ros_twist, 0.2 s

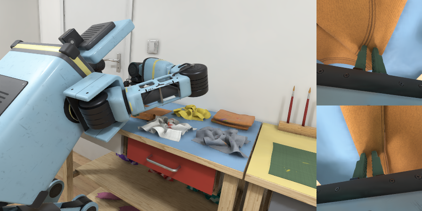R 424 -173 797, 1 0 -100, 100 1 1, 12. L 436 115 797, 1 0 -100, -100 -2 -1, 13. Base. Camera -298 -696 1058, 85 47 -23, 50 -86 9

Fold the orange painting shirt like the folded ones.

right_twist: {linear: {x: -0.068, y: 0.007, z: 0.000}, angular: {x: 0.03, y: 0.01, z: -0.04}}
right_gripper: {position: 0.012}
left_twist: {linear: {x: -0.046, y: 0.006, z: 0.000}, angular: {x: 0.01, y: 0.01, z: -0.07}}
left_gripper: {position: 0.013}
cmd_vel: {linear: {x: 0.000, y: 0.000}, angular: {z: 0.00}}
